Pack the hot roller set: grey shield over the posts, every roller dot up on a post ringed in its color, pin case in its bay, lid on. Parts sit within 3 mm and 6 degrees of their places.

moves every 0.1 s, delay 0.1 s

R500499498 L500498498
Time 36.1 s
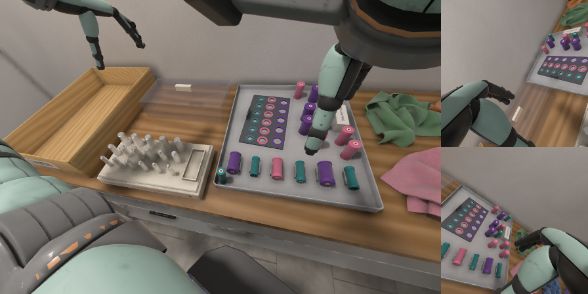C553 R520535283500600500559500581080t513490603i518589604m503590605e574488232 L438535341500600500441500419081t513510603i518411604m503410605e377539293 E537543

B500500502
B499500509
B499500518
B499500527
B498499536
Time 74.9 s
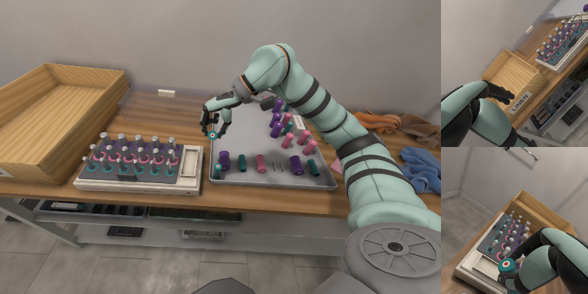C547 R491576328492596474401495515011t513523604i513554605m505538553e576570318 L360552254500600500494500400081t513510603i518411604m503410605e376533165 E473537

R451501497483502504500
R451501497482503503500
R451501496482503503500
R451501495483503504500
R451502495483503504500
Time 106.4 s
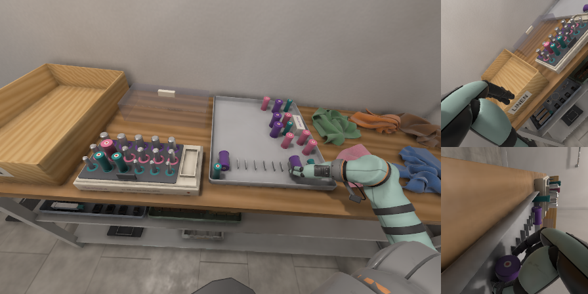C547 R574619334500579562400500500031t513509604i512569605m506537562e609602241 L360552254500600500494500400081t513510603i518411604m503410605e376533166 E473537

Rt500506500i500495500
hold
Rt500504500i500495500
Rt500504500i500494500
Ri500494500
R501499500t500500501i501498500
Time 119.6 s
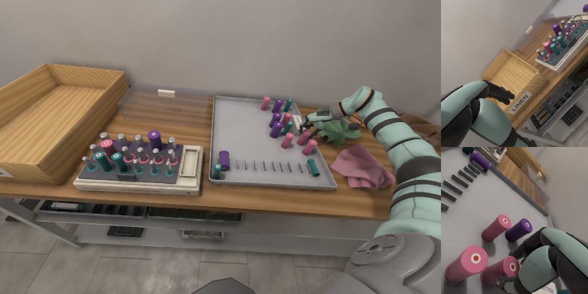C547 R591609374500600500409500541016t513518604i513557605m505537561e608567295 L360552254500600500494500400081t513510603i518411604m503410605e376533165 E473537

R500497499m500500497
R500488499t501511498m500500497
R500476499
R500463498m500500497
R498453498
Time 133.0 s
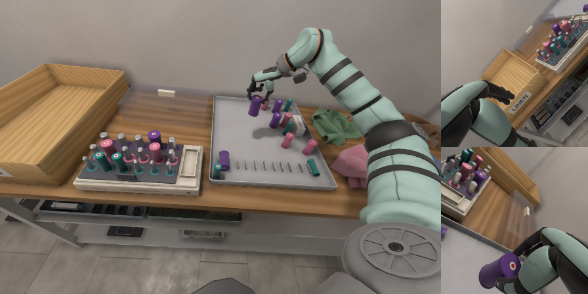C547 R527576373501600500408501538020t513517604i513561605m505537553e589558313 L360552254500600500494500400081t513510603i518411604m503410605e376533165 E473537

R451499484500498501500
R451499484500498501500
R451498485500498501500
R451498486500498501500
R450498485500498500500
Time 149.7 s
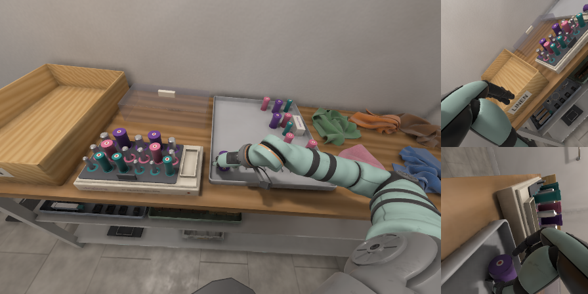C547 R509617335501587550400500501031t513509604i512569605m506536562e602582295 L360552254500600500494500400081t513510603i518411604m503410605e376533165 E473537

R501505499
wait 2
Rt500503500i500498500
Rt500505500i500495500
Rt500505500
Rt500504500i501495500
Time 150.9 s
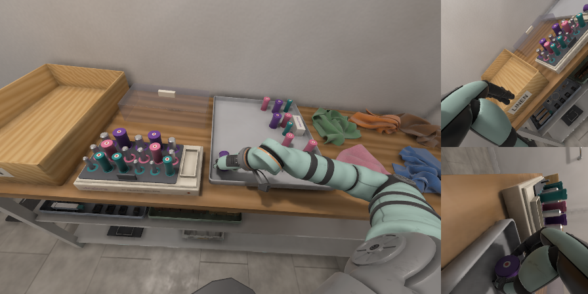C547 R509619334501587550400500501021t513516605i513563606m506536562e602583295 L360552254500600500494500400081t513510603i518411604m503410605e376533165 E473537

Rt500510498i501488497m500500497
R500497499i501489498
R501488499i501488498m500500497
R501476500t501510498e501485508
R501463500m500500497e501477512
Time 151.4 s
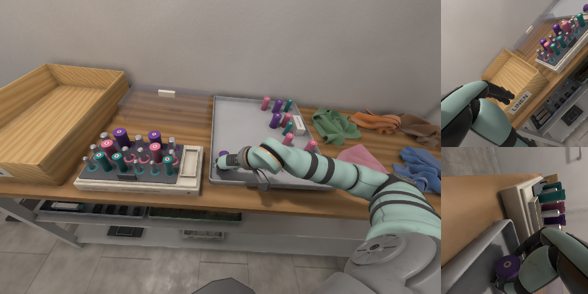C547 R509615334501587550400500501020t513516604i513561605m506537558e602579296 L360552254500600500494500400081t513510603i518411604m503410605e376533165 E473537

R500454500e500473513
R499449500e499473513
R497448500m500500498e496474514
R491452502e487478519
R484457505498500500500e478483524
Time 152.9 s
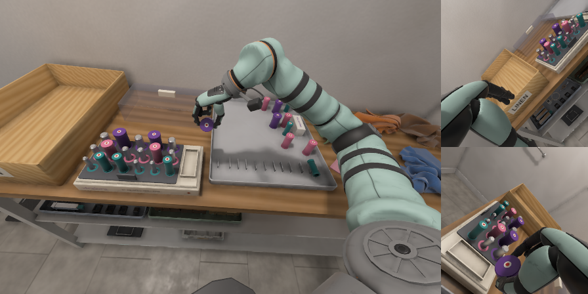C547 R490577340495600496401495510020t513516604i513561605m506538553e576566319 L360552254500600500494500400081t513510603i518411604m503410605e376533165 E473537

R486499505483502503500
R486499506483502503500
R486499506483503503500
R485499506484503503500
R486500505483503502500
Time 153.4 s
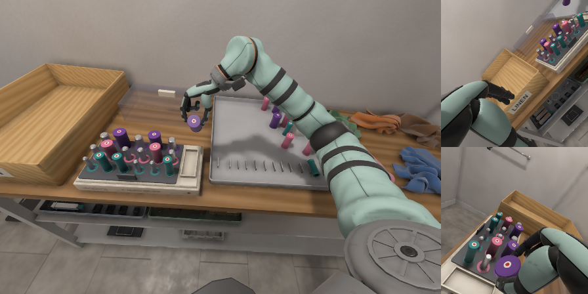C547 R481577342489592463401495516020t513516604i513561605m506538553e565569322 L360552254500600500494500400081t513510603i518411604m503410605e376533165 E473537

R486500505483503502500
R486500505484502503500
R486500505484502503500
R486500505483503503500
R486501504483503503500
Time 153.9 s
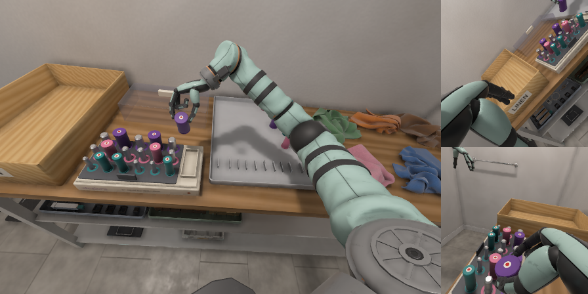C547 R473577344483575436402497522020t513516604i513561605m506538553e553571323 L360552254500600500494500400081t513510603i518411604m503410605e376533165 E473537

R487501504484503502500
R488502504486502502500
R490504502491502502500
R494506501495501501500
R498503500
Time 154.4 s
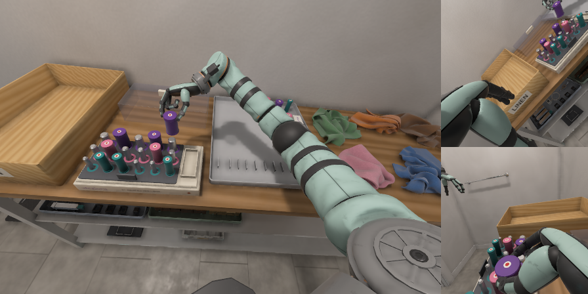C547 R465579346478556420403500526020t513516604i513561605m506538553e545572323 L360552254500600500494500400081t513510603i518411604m503410605e376533165 E473537

hold
hold
R502499499
hold
hold
hold
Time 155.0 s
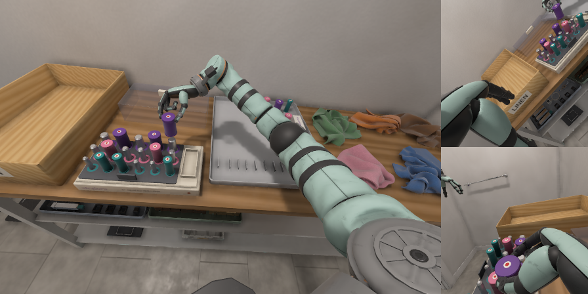C547 R465579346478555419403500526020t513516604i513561605m506538553e544572323 L360552254500600500494500400081t513510603i518411604m503410605e376533165 E473537

R502498499
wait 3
R501505499498500500500
R501512498496500500500
R501513498497500500500
R501512499
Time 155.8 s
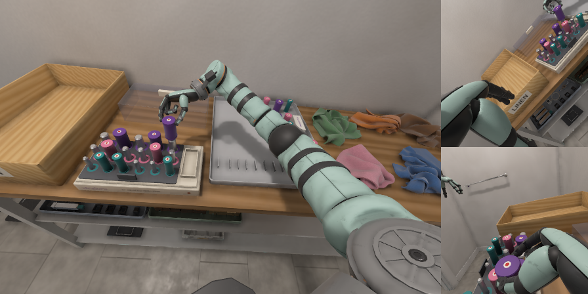C547 R465584346478552417403501526020t513516604i513561605m506538553e544575322 L360552254500600500494500400081t513510603i518411604m503410605e376533165 E473537

R502512499
R502512499
R501516499
R501520499
R501518499
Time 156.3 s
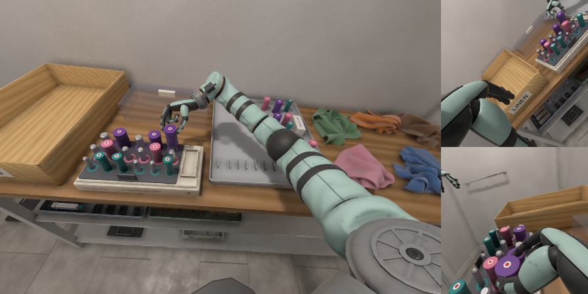C547 R465593346478551417403501526020t513516604i513561605m506538553e543578321 L360552254500600500494500400081t513510603i518411604m503410605e376533165 E473537

R502513499
R502506499
hold
hold
R501498499
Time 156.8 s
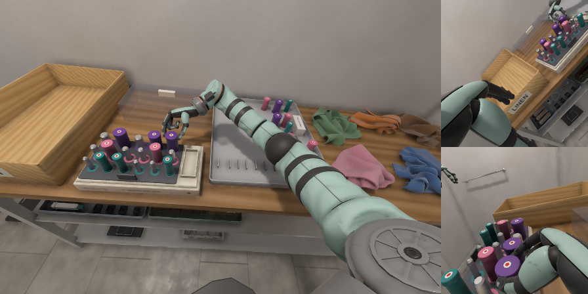C547 R465597346478552417403501526020t513516604i513561605m506538553e543579320 L360552254500600500494500400081t513510603i518411604m503410605e376533165 E473537

hold
R501499499t500505499i501495499
R501500499t500499500i500499500
Ri500501500
R502497499t500499500i500502500
R502494501t500498500i500502500
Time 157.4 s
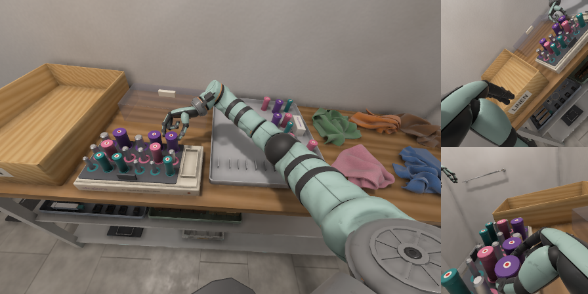C547 R465597346478552417403501526023t512515604i513563605m506538553e543579320 L360552254500600500494500400081t513510603i518411604m503410605e376533165 E473537

R502489503t500497500i500503500
R503484505
R503481506t500499500i500502500m500499504
R503481504m500500505
R503483502i500501500m500500506
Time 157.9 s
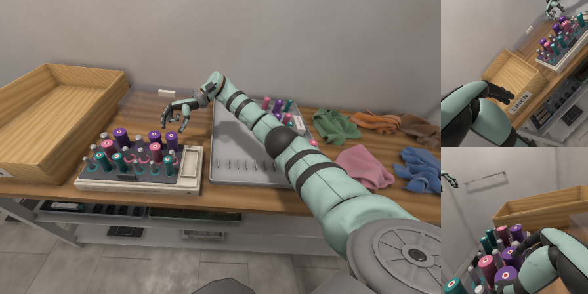C547 R466590349478552417403501526026t512512604i513566605m506537556e542574322 L360552254500600500494500400081t513510603i518411604m503410605e376533165 E473537

R502488500m500500505
R501494499m500500504
Rm500500503
hold
hold
B501496505
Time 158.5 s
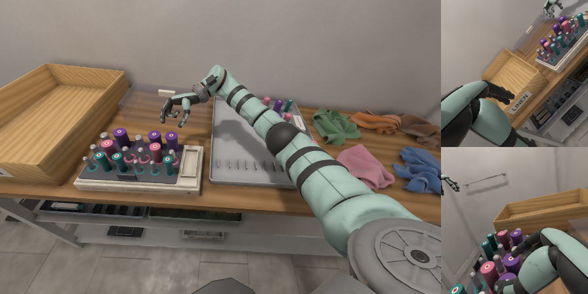C547 R466587349478552417403501526027t512512604i512566605m506537562e542573323 L360552254500600500494500400081t513510603i518411604m503410605e376533165 E473537

B502484518
B504469535
B507458547
B507455549
B506461543
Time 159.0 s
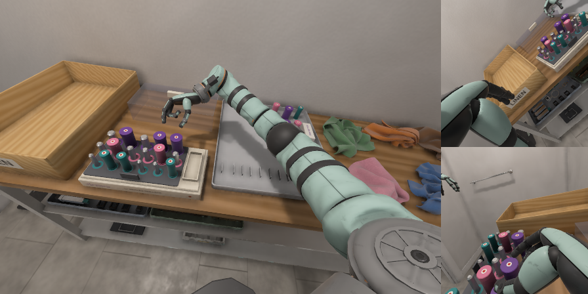C547 R467587350478552417403501526027t512512604i512566605m506537562e543573325 L361552254500600500494500400081t513510603i518411604m503410605e379533165 E473537

B504474529
hold
hold
hold
R502498498
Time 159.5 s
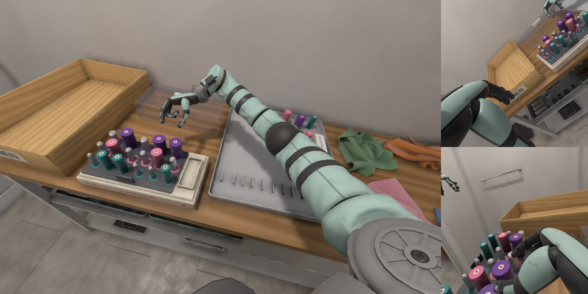C547 R466587349478552417403501526027t512512604i512566605m506537562e542573323 L360552254500600500494500400081t513510603i518411604m503410605e377533165 E473537

hold
hold
hold
hold
hold
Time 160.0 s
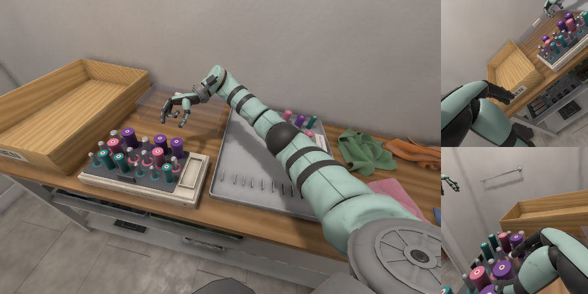C547 R466587349478552417403501526027t512512604i512566605m506537562e542573322 L360552254500600500494500400081t513510603i518411604m503410605e376533165 E473537

hold
R512498497502497501500
R525498496505494502500
R537498494508492503500
R545497492510489504500
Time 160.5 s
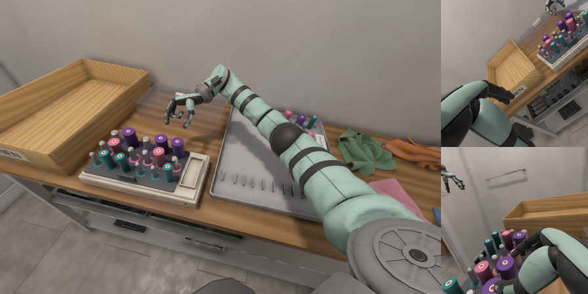C547 R473587348482556419402498520027t512512604i512566605m506537562e550573323 L360552254500600500494500400081t513510603i518411604m503410605e376533165 E473537

R550497492511487505500
R552497492511487505500
R553498491512487504500
R553498491512486504500
R552497491511486504500
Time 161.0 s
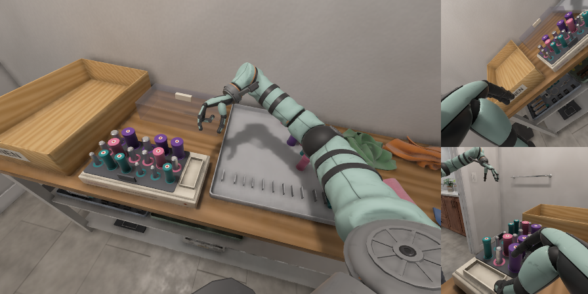C547 R500587344494572431401488496027t512512604i512566605m506537562e572570320 L360552254500600500494500400081t513510603i518411604m503410605e376533165 E473537

R552497491511486504500
R552498491511486504500
R552498491511487504500
R553497491511487504500
R553497491512486504500
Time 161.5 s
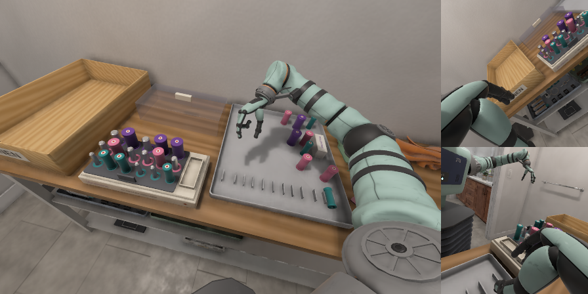C547 R529587340502585448406484469027t512512604i513566605m506537562e591560312 L360552254500600500494500400081t513510603i518411604m503410605e376533165 E473537

R552498491512486504500e527479481
R552498490511487504500
R552498490511487503500
R553498490512486503500
R553498490512486504500
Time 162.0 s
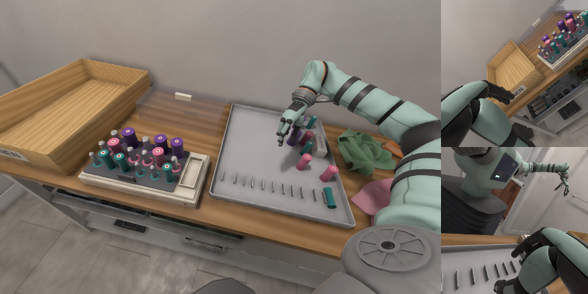C547 R557586337505595469418486444027t512512604i513566605m506537562e605545299 L360552254500600500494500400081t513510603i518411604m503410605e376533165 E473537

R553498490511487504500
R553498490511487503500
R552499490512487503500
R549505491511487503500
R544513492510488503500
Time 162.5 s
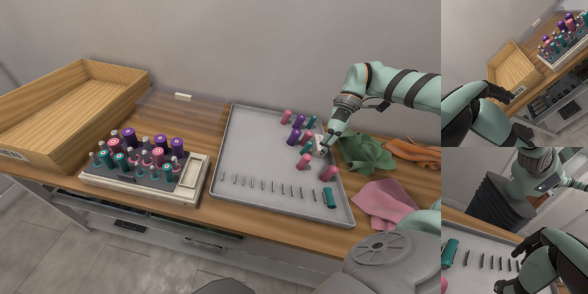C547 R586587333502600492435495424027t512512604i512566605m506537562e608524287 L360552254500600500494500400081t513510603i518411604m503410605e376533165 E473537

R533523494506493502500
R521529496
R511526498
R504519499501500499500
R501509498
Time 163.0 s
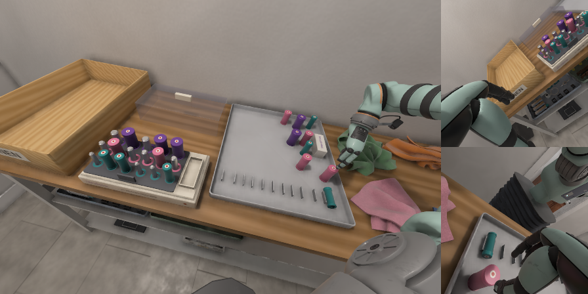C547 R598600331499600499442499418027t512512604i512566605m506537562e609526287 L360552254500600500494500400081t513510603i518411604m503410605e376533165 E473537

hold
hold
hold
hold
hold
R500499499
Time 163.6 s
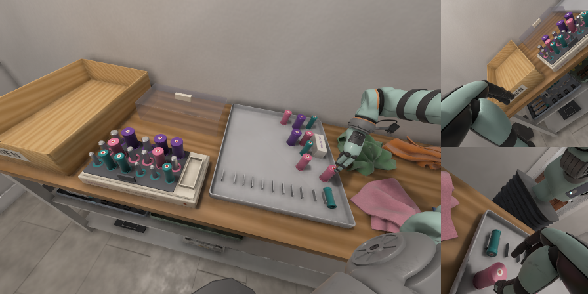C547 R598602331500600500442500418027t512512604i512566605m506537562e609526287 L360552254500600500494500400081t513510603i518411604m503410605e376533165 E473537

R499499499
hold
hold
hold
R501506500
R501514500
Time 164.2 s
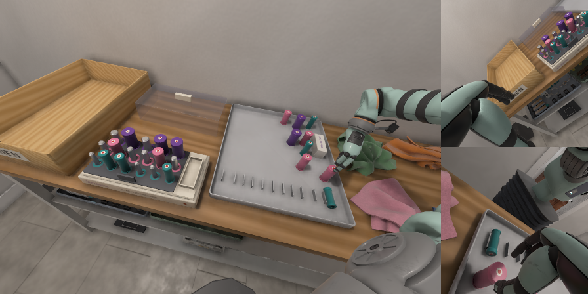C547 R598603331500600500442500418027t512512604i512566605m506537562e609528288 L360552254500600500494500400081t513510603i518411604m503410605e376533166 E473537

R501516500
R501514499
R500507498
hold
R500499499
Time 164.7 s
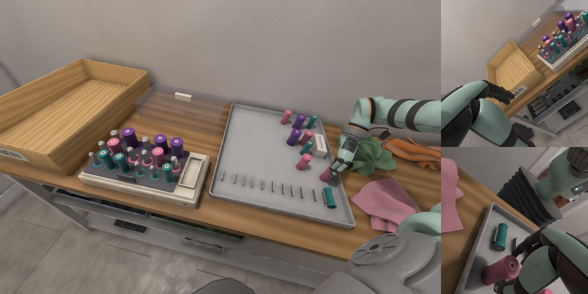C547 R598609331500600500442500418027t512512604i512566605m506537562e610531289 L360552254500600500494500400081t513510603i518411604m503410605e376533165 E473537

R500499499
Rt500503500i500497500
Rt500505500i500495500
Ri500495500
Rt500504500i500495500
